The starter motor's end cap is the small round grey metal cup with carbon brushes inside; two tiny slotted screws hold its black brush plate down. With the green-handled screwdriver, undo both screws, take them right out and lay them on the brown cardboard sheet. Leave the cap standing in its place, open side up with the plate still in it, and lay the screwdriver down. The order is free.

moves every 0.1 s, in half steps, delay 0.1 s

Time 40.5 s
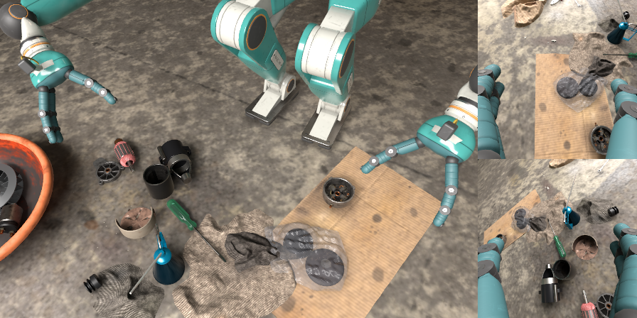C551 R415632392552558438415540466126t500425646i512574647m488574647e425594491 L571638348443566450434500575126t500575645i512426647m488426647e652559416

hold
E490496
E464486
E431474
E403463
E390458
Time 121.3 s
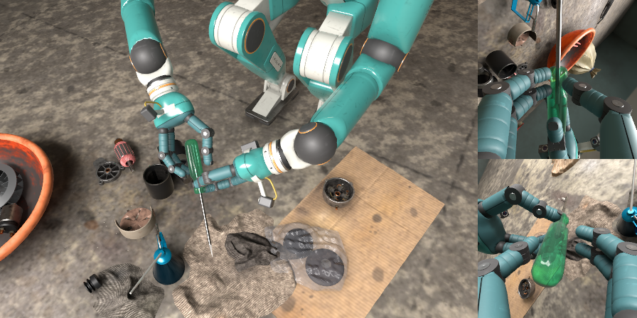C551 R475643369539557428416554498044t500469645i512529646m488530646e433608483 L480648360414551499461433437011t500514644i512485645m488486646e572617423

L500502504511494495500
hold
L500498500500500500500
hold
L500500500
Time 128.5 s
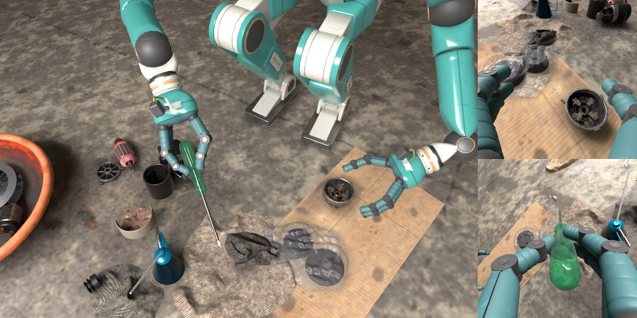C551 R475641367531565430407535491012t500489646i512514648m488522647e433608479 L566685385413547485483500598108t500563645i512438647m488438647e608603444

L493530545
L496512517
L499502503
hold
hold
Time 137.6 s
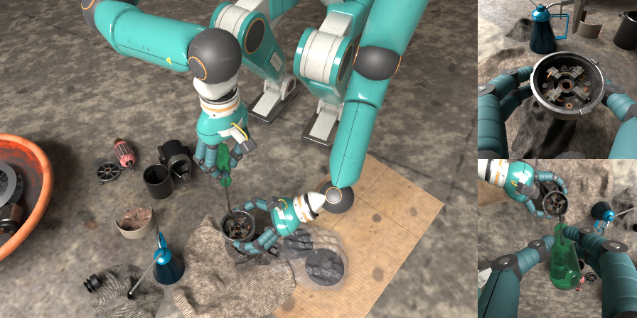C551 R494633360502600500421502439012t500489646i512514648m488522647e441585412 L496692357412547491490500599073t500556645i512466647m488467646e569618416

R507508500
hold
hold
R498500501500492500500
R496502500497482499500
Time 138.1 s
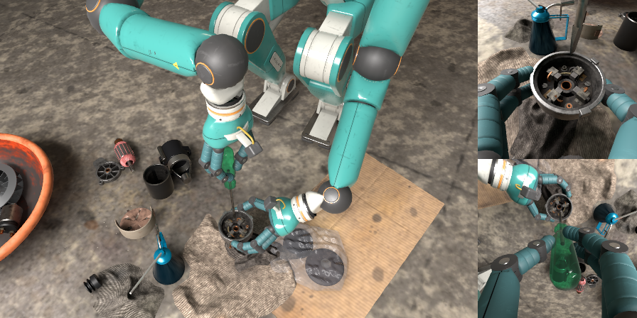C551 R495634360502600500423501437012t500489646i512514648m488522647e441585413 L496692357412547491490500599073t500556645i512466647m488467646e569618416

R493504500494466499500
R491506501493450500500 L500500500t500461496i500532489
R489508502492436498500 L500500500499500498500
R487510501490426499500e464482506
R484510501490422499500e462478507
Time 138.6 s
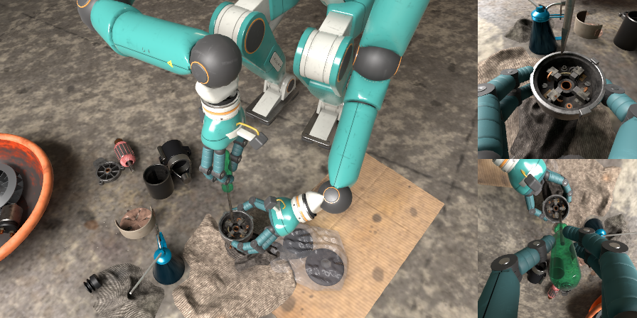C551 R492636360504600494463496407012t500489646i512514648m488522647e434582414 L496692357412547490490501599073t500556645i512466647m488467646e569618416

R484510501489422498500e463480509
R485510502489420498500
R485510502490420499500
R487508501492426498500 L500500500499500498500
R488510500492434498500
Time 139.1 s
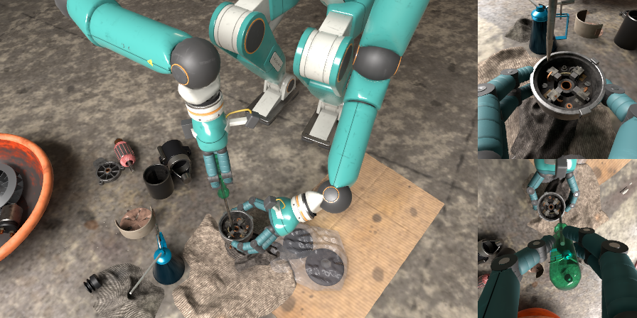C551 R489639360511599490528487405012t500489646i512514648m488522647e426578417 L496692357413547490490501599073t500556645i512466647m488467646e569618417

R490516499493450497500
R493520497494468499500
R496522498498486501500
R501520497500496500500
R502512499
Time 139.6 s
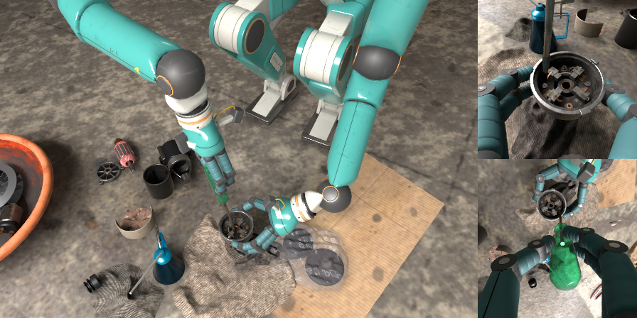C551 R487644360516598490557483420012t500489646i512514648m488522647e425578418 L496692357413548490490502599073t500556645i512466647m488467646e569618417

hold
R500500500
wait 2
R502504499
R502510496
R502512496
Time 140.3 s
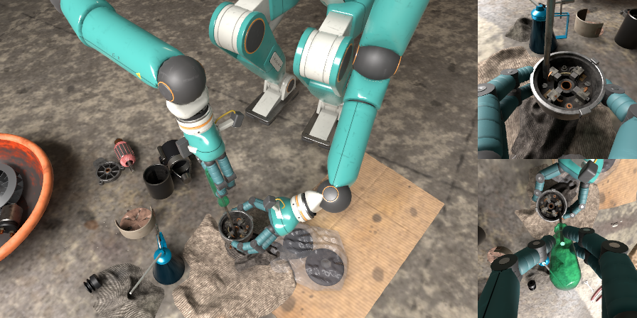C551 R488646360516598490557482420012t500489646i512514648m488522647e425579418 L496692357413548490490502599073t500556645i512466647m488467646e569618417

R503510498
hold
hold
hold
R498500501
Lt500460496m500526492
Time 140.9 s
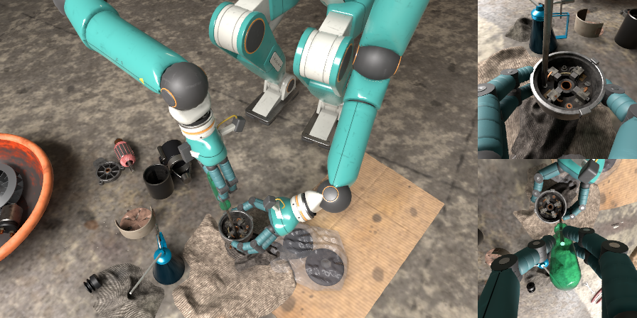C551 R488648359516598490557482420012t500489646i512514648m488522647e426580418 L496692357413548490490502599073t500556645i512466647m488467646e569618417

R498504501
R500506500
R498504501500496500500
R498502501500494500500
R497502502500504500500e497496499
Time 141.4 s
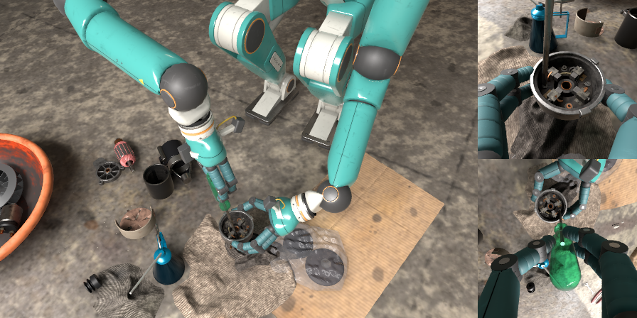C551 R488648359516598490559482421012t500489646i512514648m488522647e426580418 L496693357413548490490502599073t500556645i512466647m488467646e569618417

R498502504502514499500e497498502
R498502504502506499500
R498502501500496500500
hold
hold
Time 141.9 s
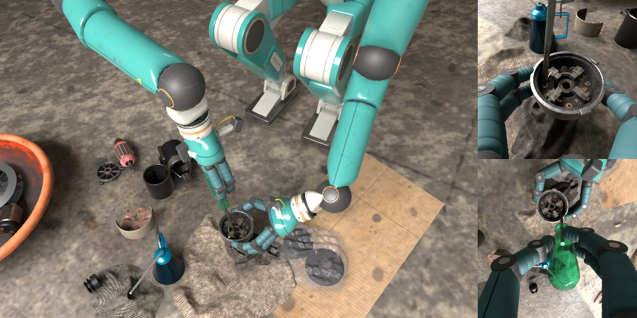C551 R487648360516598490556482419012t500489646i512514647m488522647e425579419 L496693357413548490490501599073t500556645i512466647m488467646e569618416

R508500495504496507500
R519498485509494514500
R529498482511502514500
R530500481511510514500
R531500478512506516500
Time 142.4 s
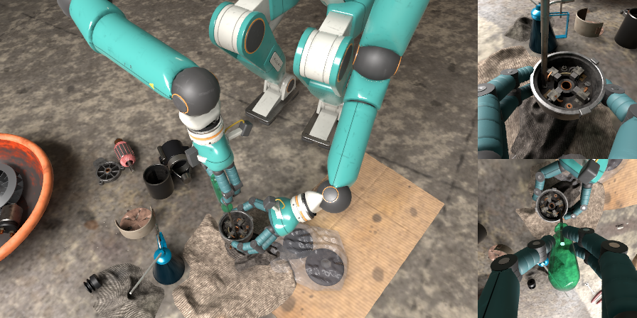C551 R491648357508600496558492419012t500489646i512514647m488522647e435578410 L496693357413548490490501599073t500556645i512466647m488467646e569618416

R529502479512496516500
R519504488506482510500 L500496500
R505504497502470503500 Li500533488
R497504499500464500500
R497504499500464500500
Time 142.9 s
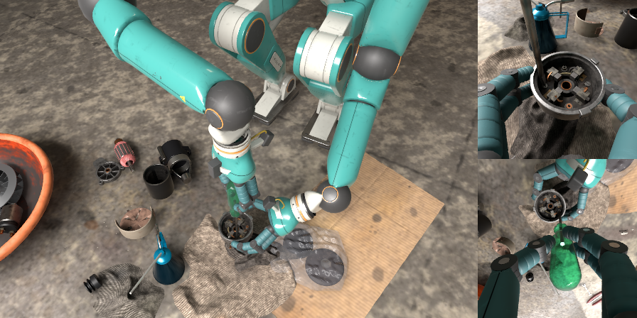C551 R496648354499600502571502430012t500489646i512514648m488522647e443575404 L496693357413548490490501599073t500556645i512467647m488467646e569618416

R498504501500476500500
L500496500499500498500
hold
hold
R498506501500488500500
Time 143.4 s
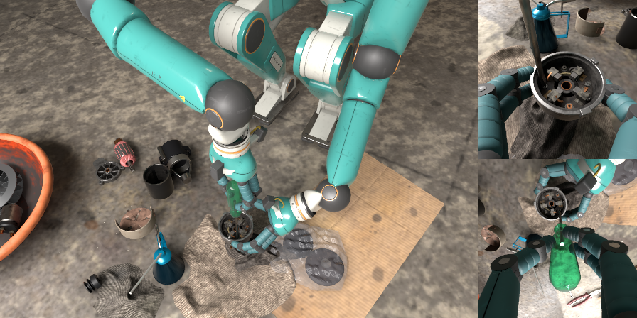C551 R495647353499600501578502437012t500489646i512514648m488522647e443574404 L496693357413549489489502599073t500556645i512467646m488467646e569618417

R498506501500476500500
R498504501500470500500
R498504501500472500500i500498498e497490495
R498504501500480500500i500498498
Ri500499498
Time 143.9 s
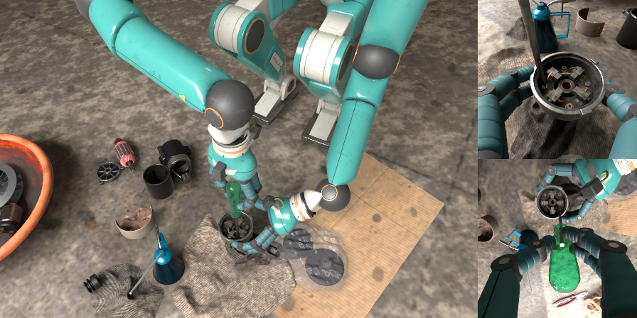C551 R495647353498600501589502454011t500490646i512513646m488522647e442572403 L495693357413549489488502599073t500556645i512467646m488467646e569618417

R499504503502496499500
hold
R499506503500496500500i500500501
R499506503500486500500
R499504503500478500500
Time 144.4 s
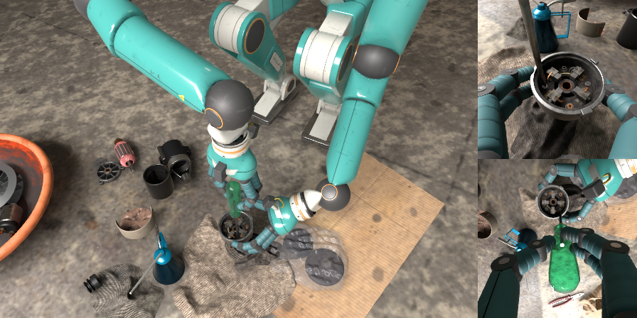C551 R495648354498600501589502455011t500490646i512513646m488522647e442572403 L496693357413549489488502599073t500557645i512467646m488467646e569618418

R499504503500474500500
R498504501500474500500 Lt500458496
R498504501500482500500
hold
hold
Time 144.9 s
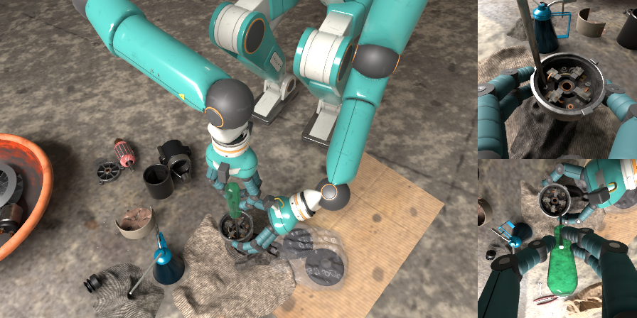C551 R495648354498600500595502470000t500500641i512513646m488507642e442572403 L495692357413548489488502599073t500557645i512467646m488467646e569618418

R500502500
hold
hold
hold
hold
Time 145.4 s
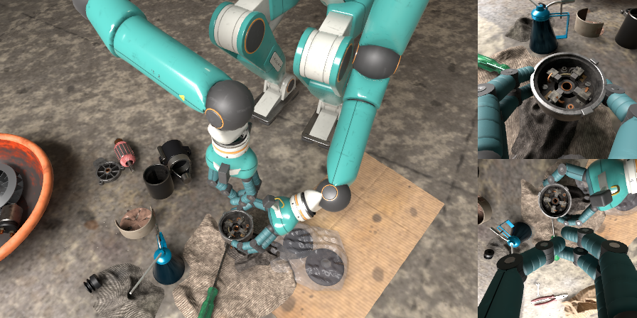C551 R495648354498600500596502471000t500501641i512513646m488506642e442572403 L495692357413549490489502599073t500557645i512467646m488467646e569618417

hold
hold
hold
R495496503503510501500t500480504i500506500m500512505 L498500508500504500500
R489494505506522498500t500473504i500514500m500521505 L496500517501508502500
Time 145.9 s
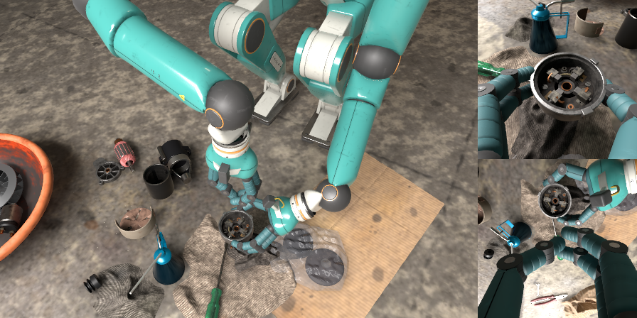C551 R495648354498600501595502469000t500497642i512514646m488507642e442572403 L495692358413549491491502600073t500557645i512467646m488467646e569618417

R482494509509534499500t500470503i500519500m500524504 L492500529501514502500
R476492511511548498500t500480501i500515500m500518501 L486498537500520500500
R467488516517568497500 L484498546500524500500
R458484520521582496500m500505500e472502515 L483498551503526501500
R453482520522590498500e463500521 L482500554503528501500
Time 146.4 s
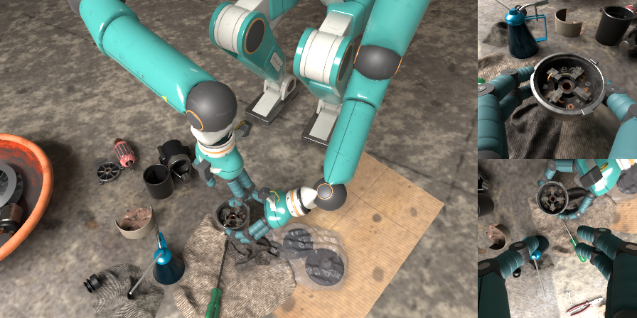C551 R488646357503599512572506431048t500467645i512532647m488532646e437573406 L492692367412548505507501600073t500557645i512467646m488467646e570618416

R450482522524596497500 L480498555501528502500
R451482524524598497500 L480498555500528500500
R451482524524598497500 L480502555500528500500
R449482525524596497500 L481512552501524502500
R448484526524596497500e447508555 L483524551501520502500
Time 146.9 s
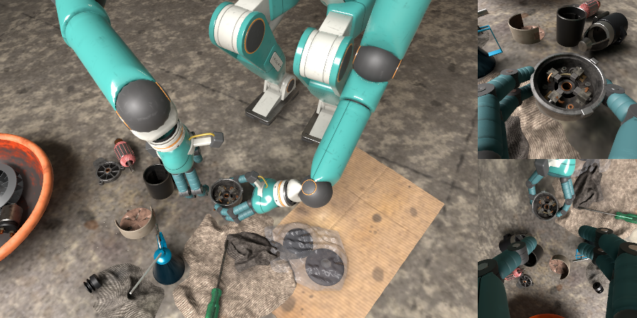C551 R475640363523595523491526404050t500466645i512533646m488533646e424576417 L487693383417547528532501595073t500557645i512467646m488467646e568618414

R451484527526598496500e446504560 L485530543500514500500
R452482525526598496500 L488536534
R452482525524594497500 L491536523502502499500
R456484523522588498500 L495532515
R463488521518574498500 L498526508
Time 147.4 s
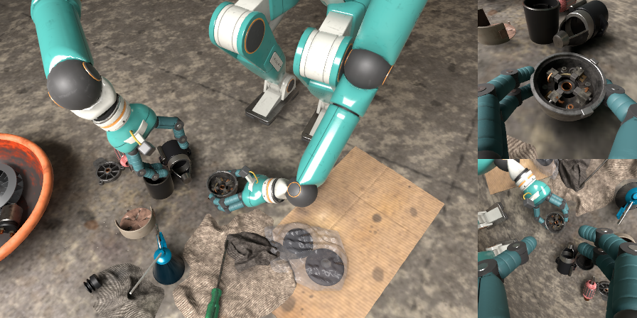C551 R461635371545589511420546461050t500466645i512533646m488533646e411578435 L483702393419547536540500592073t500557645i512467646m488467646e561617408

R470490516515556498500 L499522506
R480492513511540498500 L498516501
R488494507506528498500 L499512498
R495498503504514500500
hold
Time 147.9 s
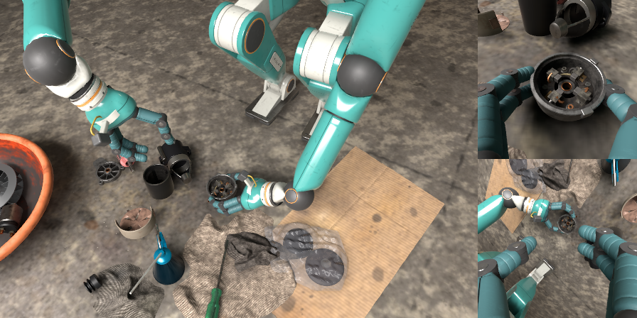C551 R456633373549587503413549496050t500466645i512533646m488533646e406578444 L483706394419547536540500592073t500557645i512467646m488467646e558617403

R500500500500500500500
Li500533487
L501500502t500469500i500526492m500519495
Lt500489501i500509498m500507499
L500500500t500501500i500499500m500499500
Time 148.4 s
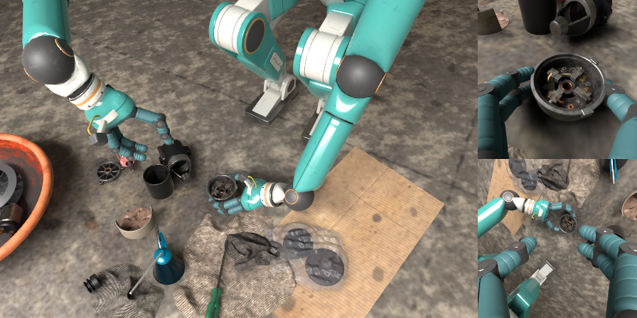C551 R456633373549587503413549496050t500466645i512533646m488533646e406578444 L483706394419547536540500592075t500558645i512466646m488466646e558617403

Lt500502500i500498500m500498500
Lt500503500i500497500m500497500
Lt500503500i500496500m500496500
Lt500509499i500481500m500480500
Lt500514499i500474500m500473500
Lt500509500i500478500
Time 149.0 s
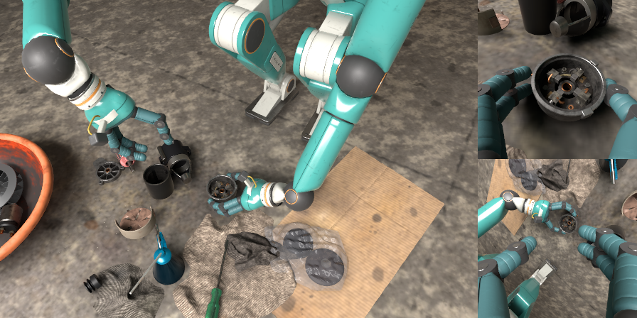C551 R456633373549587503413549496050t500466645i512533646m488533646e406578444 L483706394419547536540500592096t500566645i512453647m488453647e558617403

Lt500501501m500488500
Lt500495501
Lt500493501
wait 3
L500492500
L500480500
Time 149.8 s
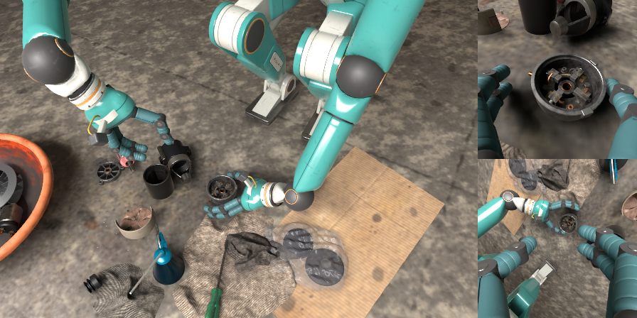C551 R456633373549587503413549496050t500466645i512533646m488533646e406578444 L483706393419547536540500592112t500565646i512437647m488436647e558617404

L501462502
L500450500
L498458501
L498472501e521502518
L501486502
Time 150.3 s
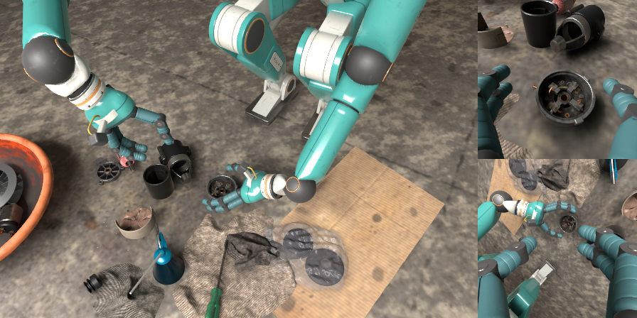C551 R456633373549587503413549496050t500466645i512533646m488533646e406578444 L483696394419547535540500592112t500565646i512437647m488436647e566618415

hold
hold
hold
hold
L499500498e516502485
Le529502475
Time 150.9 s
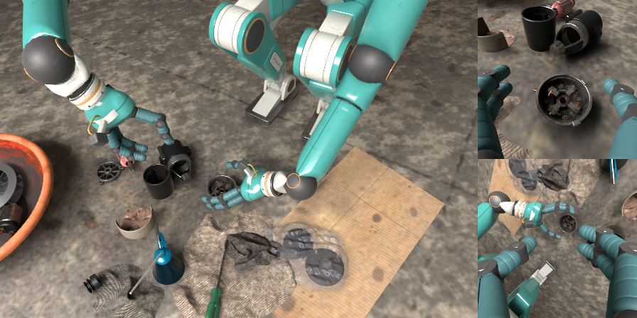C551 R456633373549587503413549496050t500466645i512533646m488533646e406578444 L483695394419547536540500592112t500565646i512437647m488436647e568618414

Le530502472
Le526502474
L500500500e525500472
L501496497500498500500t500494500i500507500m500506500e523500476
L502492489502492496500t500489500i500512500m500511500
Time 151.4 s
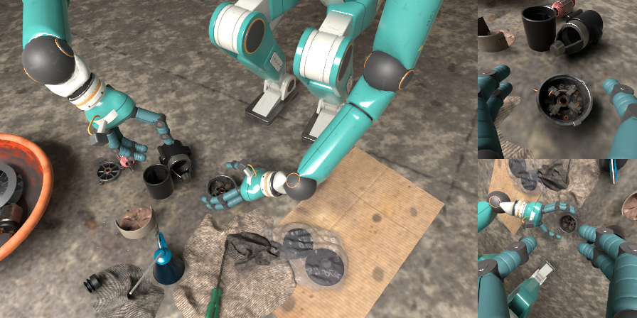C551 R456633373549587503413549496050t500466645i512533646m488533646e406578444 L483695393419547535540500592112t500565646i512437647m488436647e575618406

L505484473506482491500t500490500i500512500m500511500
L508472452514468484500t500492500i500512500m500511500
L513464435518456479500t500495500i500512500m500511500
L512456426520448476500t500495500i500512500m500511500
L509454421523442473500t500494500i500512500m500511500
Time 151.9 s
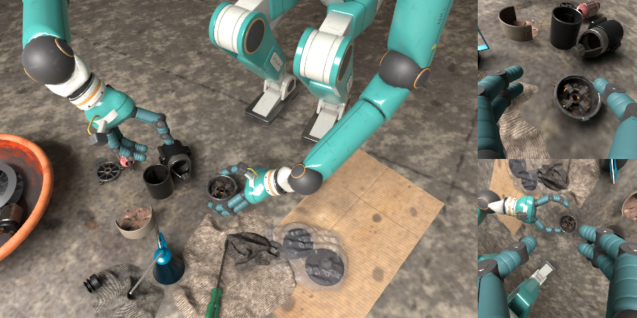C551 R456633373549587503413549496050t500466645i512533646m488533646e406578444 L485689381419556518513486598081t500552646i512456647m488453647e584618410

L508460419523440473500t500492500i500512500m500512500
L508472419522442472500t500491500i500511500m500512500
L504482420522442472500t500491500i500505500m500510500
L500490422522440472500t500490500i500504500m500505500
L500500425524440471500t500488500m500503500
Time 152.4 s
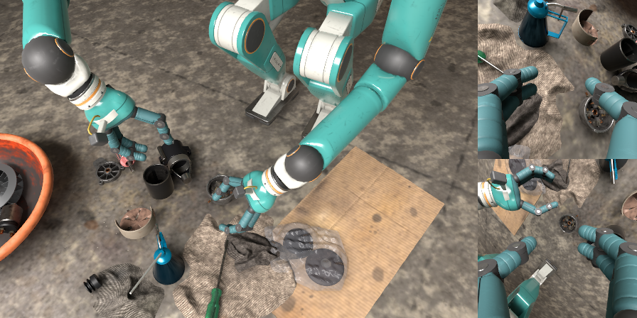C551 R456633373549587503413549496050t500466645i512533646m488533646e406578444 L488680356436576489450470581052t500539646i512470647m488470647e573618416

L495508425524440471500t500498499i500503499m500503499e424498470
L493514426524440471500t500490498i500510498m500510498e441496436
L492518424524442471500t500498500i500501500m500501500e437490424
L491522423522442472500t500490498i500505499m500505499e421480420
L489530431519448474500t500500501i500496501m500496501e418472422
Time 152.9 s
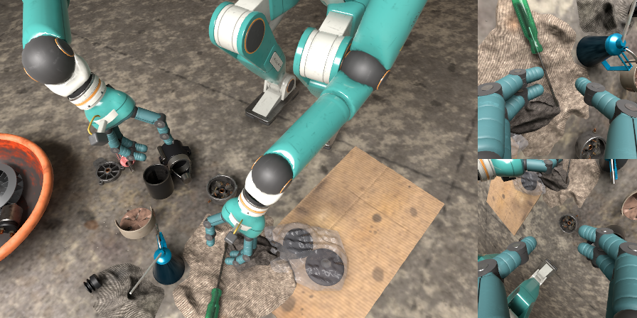C551 R456633373549587503413549496050t500466645i512533646m488533646e406578444 L487684337464591481412474540037t500529645i512476646m488475646e554616401

L486548447514464481500i500496501
L486556466508480490500
L489544483502492496500
L496526493
L499512498
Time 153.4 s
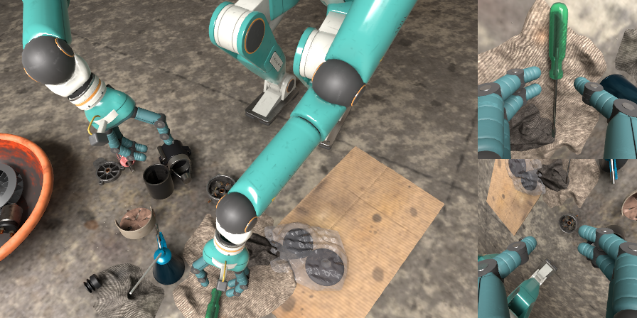C551 R456633373549587503413549496050t500466645i512533646m488533646e406578444 L485696327480596483403483516040t500529646i512472647m488472647e542609387

hold
hold
hold
L497508499497500499500t500498500i500502500m500502500
L496518498496500500500t500494499i500504499m500504499
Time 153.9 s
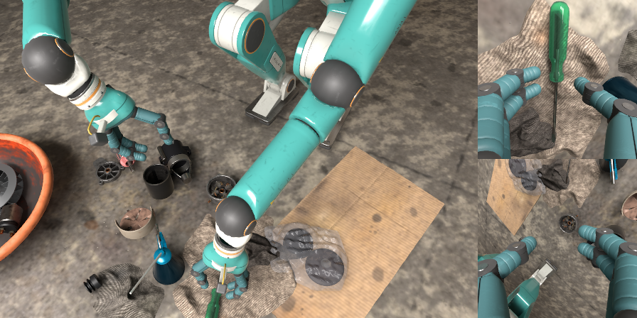C551 R456633373549587503413549496050t500466645i512533646m488533646e406578444 L484697327480596482403483516039t500529646i512472647m488473647e542609386

L492530495494498502500t500497499i500502499m500502499
L490538492491498501500t500501500i500501500m500501500
L490534492491498501500t500502500i500499500m500499500
L494526494
L495522496m500499500
